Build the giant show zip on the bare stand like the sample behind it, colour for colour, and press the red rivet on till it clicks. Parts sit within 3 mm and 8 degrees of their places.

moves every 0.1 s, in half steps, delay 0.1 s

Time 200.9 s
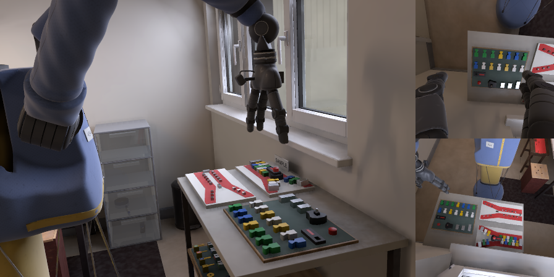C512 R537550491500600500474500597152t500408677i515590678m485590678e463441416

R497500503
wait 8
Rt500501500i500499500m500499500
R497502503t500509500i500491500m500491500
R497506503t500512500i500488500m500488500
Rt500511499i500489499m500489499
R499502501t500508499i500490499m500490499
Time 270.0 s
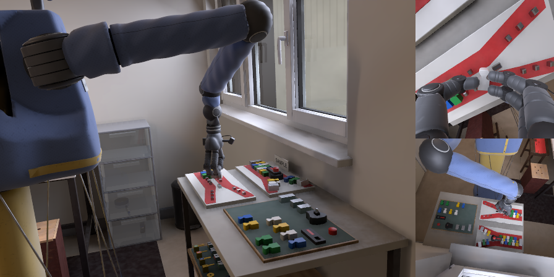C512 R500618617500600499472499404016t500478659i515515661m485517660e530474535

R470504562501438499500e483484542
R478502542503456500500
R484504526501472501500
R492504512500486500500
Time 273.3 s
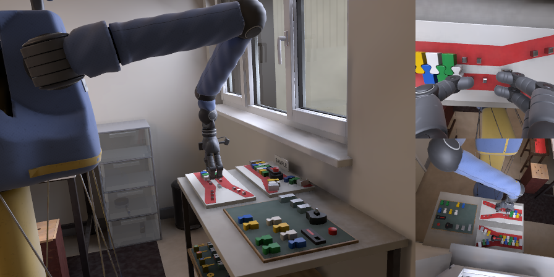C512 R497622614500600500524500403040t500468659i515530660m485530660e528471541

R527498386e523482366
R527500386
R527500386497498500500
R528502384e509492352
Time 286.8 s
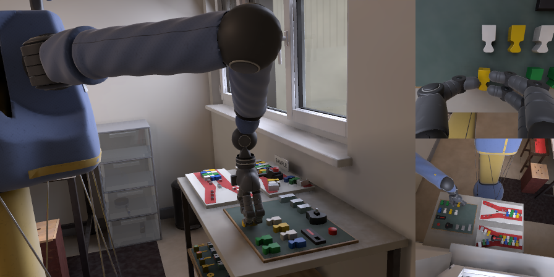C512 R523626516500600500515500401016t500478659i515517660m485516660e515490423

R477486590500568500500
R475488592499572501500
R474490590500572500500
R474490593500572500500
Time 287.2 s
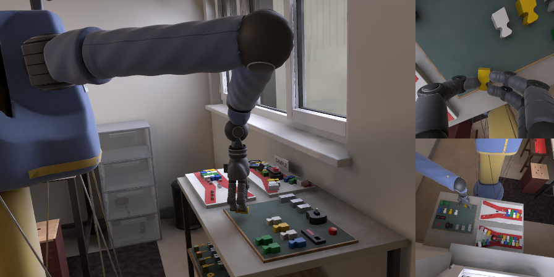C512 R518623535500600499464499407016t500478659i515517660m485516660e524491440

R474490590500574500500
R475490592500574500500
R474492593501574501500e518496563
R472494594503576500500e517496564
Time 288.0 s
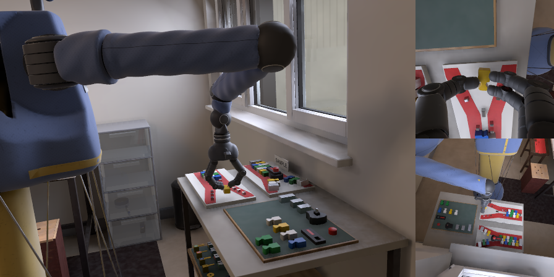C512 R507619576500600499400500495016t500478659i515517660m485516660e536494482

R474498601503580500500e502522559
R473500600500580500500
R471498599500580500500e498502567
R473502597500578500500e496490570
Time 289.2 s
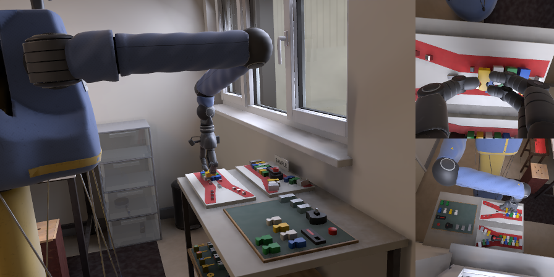C512 R494619625500600500475500597016t500478659i515517660m485516660e531493536

hold
R497502500
hold
R497502500
R499502499
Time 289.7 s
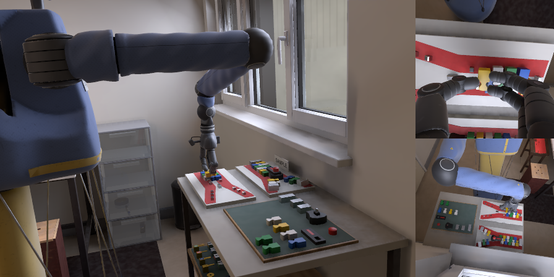C512 R494619625499600500475499597016t500478659i515517660m485516660e532493536

hold
hold
hold
R499504501499502499500
R499508501
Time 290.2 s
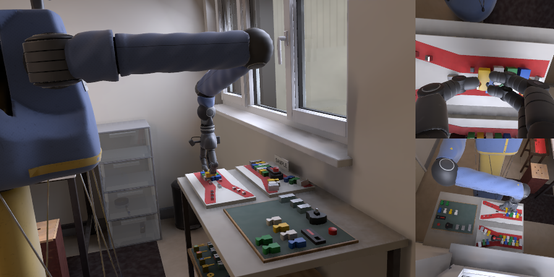C512 R495619624499600500475499597016t500478659i515517660m485516660e532493535

R496512502499502499500
R496512502
R499512501
R497512503
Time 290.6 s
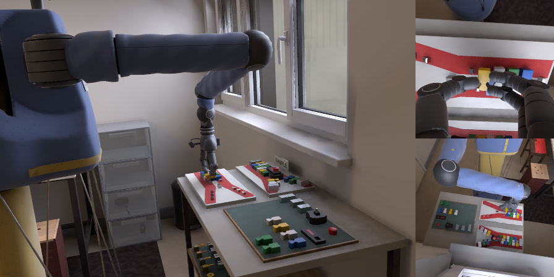C512 R494622624500600500477500597016t500478659i515517660m485516660e531495537

R496512504
R497510506
R499510504
R499512501
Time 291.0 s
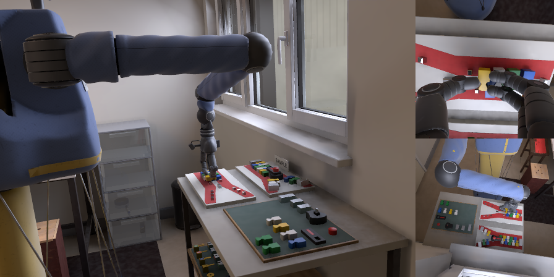C512 R494624625500600499476500597016t500478659i515517660m485516660e531496537

R499512501
hold
hold
hold
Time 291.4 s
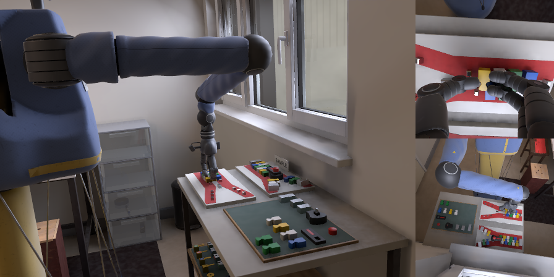C512 R494626625500600500476500597016t500478659i515517660m485516660e531498538

hold
R499500501500502500500
hold
R497500503t500506496m500497499
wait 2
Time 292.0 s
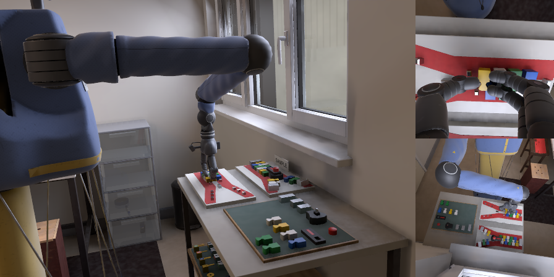C512 R494626625500600500477500597016t500478659i515517660m485516660e531498537

R499502501t500505497i500496498m500497499
Rt500502499i500498499m500499500
Rt500499500i500501500m500501500
Rt500498500i500502500m500502500
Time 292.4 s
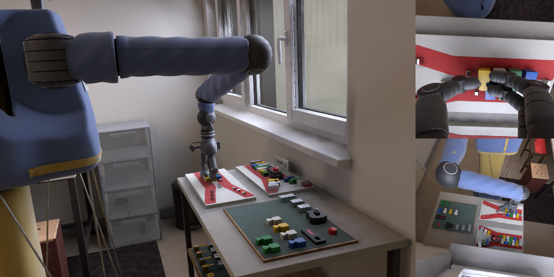C512 R494626625500600500477500597016t500478659i515517661m485516660e531498537

R499498501t500496500i500504500m500504500
R499494499t500494500i500507500m500508500
R502488489t500491500i500511500m500512500
R510486474
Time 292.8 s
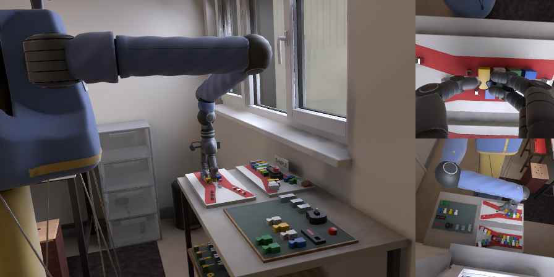C512 R495625625500600500477500597024t500474659i515521661m485520660e531498537

R523488443t500496500
R536492411t500499500e525482376
R544494396500498500500e523478360
R544494396e517486355
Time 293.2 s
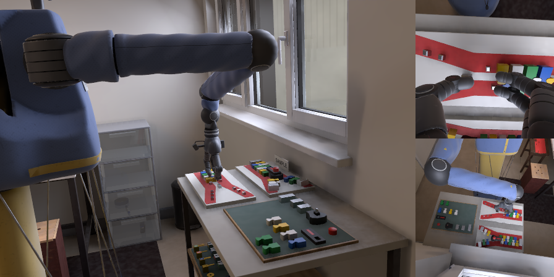C512 R500622613500600500477500597039t500468659i515530661m485529661e534494524

R543498398e510492357
R544500396e503494356
R544498396e497490353
R544500396e490492357
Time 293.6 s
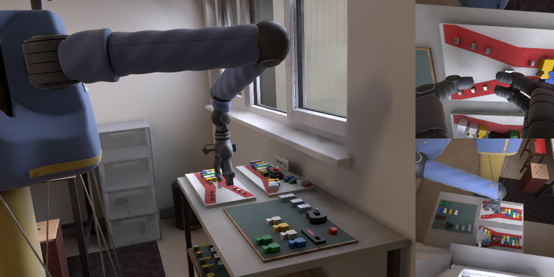C512 R511621590500600500476500597039t500468659i515530661m485530661e537491499

R546502398e485492355
R544506396e478500356
R544502396e472496360
R544504396e467496365
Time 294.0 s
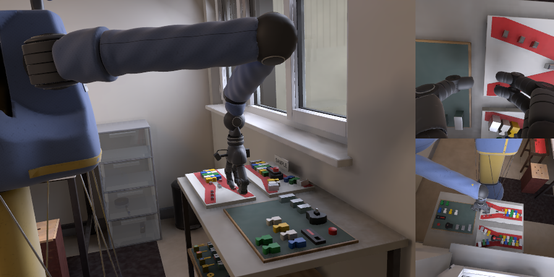C512 R521621566500600500476500597039t500468659i515530661m485530661e534489473

R543506398
R543508398
R546506398500498500500e452504379
R544508399e449506384
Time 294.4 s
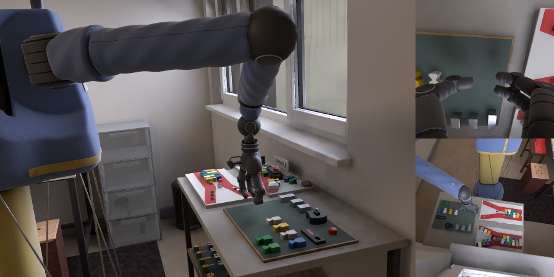C512 R531622543500600500476500597039t500468659i515530661m485530661e528488450

R538508409e451508397
R531506425e457506417
R521506448e467508439
R513504468
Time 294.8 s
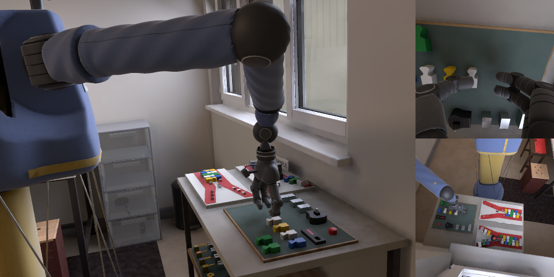C512 R540624523499600501475499597039t500468659i515530661m485530661e520488432

R505502486
hold
hold
hold
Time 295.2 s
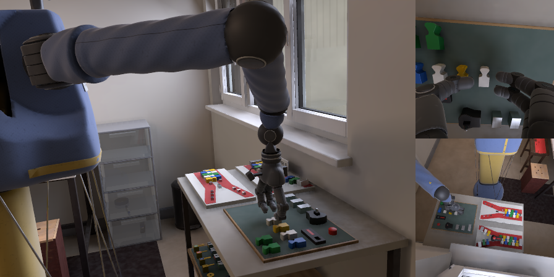C512 R543625518499600500475499597039t500468659i515530661m485530661e518488428

R497514503t500507500i500494500m500494500
R499526501
R497522500i500494500
Rt500503500i500494500m500494500
